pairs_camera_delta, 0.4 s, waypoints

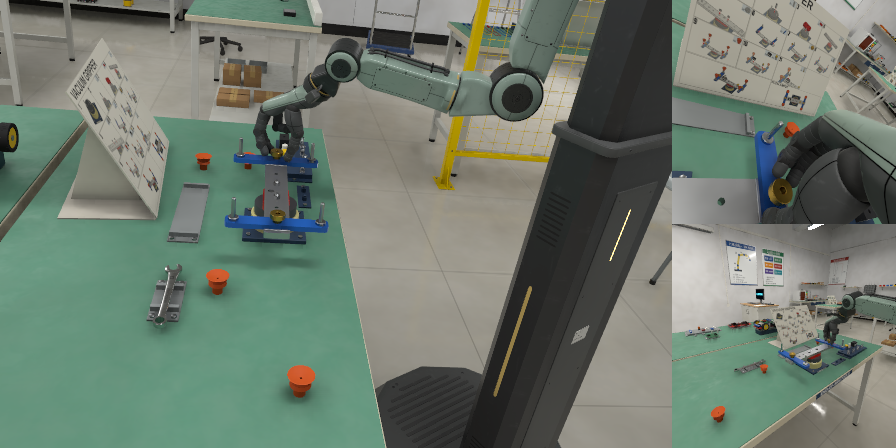R -130 -164 1335, -13 86 49, -88 -33 35, 34, tips 20 29 149, 31 83 150, 9 83 149, -13 48 80. Base. Camera 1432, 11 -87 -48

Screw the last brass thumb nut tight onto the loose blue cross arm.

position x=+0 y=-3 z=+0 rotation rx=+2.7 ry=-20.8 rz=-10.9 grip=+1 thumb thumb_x=+0 thumb_y=+0 thumb_z=+0 index index_x=+0 index_y=-1 index_z=+0 middle middle_x=+0 middle_y=+0 middle_z=+0 ring ring_x=+0 ring_y=+0 ring_z=-1 | base forward=+0 left=+0 turn_left=+0.0
